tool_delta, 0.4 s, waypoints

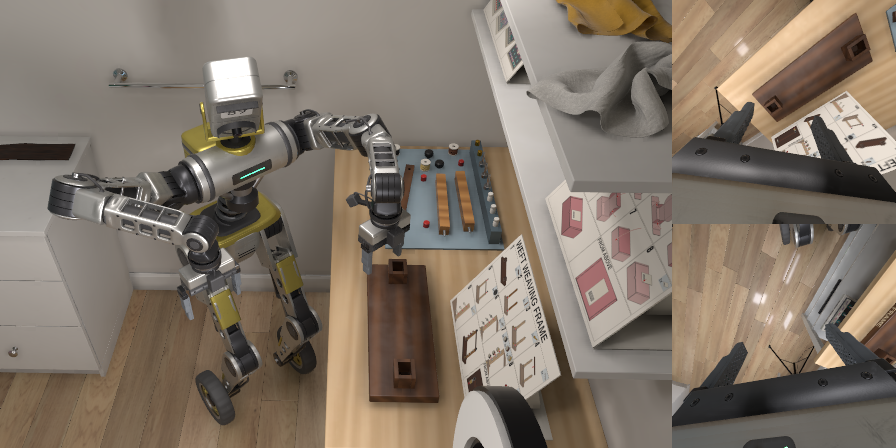R -275 1149 979, 0 100 0, 80 0 60, 110. L 104 1086 1048, 0 100 0, 77 0 63, 80. Base. Camera 1437, 0 68 73, 100 0 0

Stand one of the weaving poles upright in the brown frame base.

R500500500 L553610540502501445472 B500500500
